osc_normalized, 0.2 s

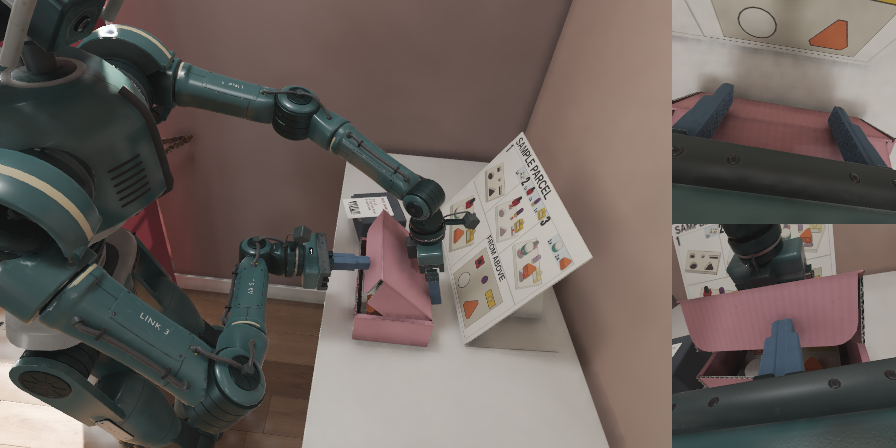R 492 22 136, 99 8 -13, 8 -100 0, 0. L 650 42 71, 27 -5 -96, -15 -99 1, 100. Base. Camera 390 -603 764, 5 76 -65, 100 -3 5

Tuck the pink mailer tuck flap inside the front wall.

[0.012, -0.003, -0.052, 0.002, -0.022, 0.003, 1.00, -0.003, -0.002, -0.002, 0.000, 0.000, 0.000, -0.81, 0.000, 0.000, 0.000]
